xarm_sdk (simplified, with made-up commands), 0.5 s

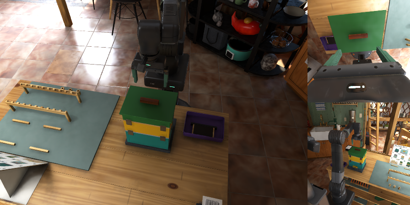R 543 13 1249, 0 0 -100, 0 -100 0, 110. Base. Camera 1162 173 1893, -62 -15 -77, -22 98 -1
arm.set_servo_cartesian([543.4, 13.3, 1249.4, 179.9, 0.0, 0.0])
arm.set_gripper_position(847)
base.move(0.0, 0.0, 0.0)

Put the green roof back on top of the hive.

arm.set_servo_cartesian([511.0, 13.5, 1283.7, 179.9, 0.2, 0.0])
base.move(0.1, 0.0, 0.0)
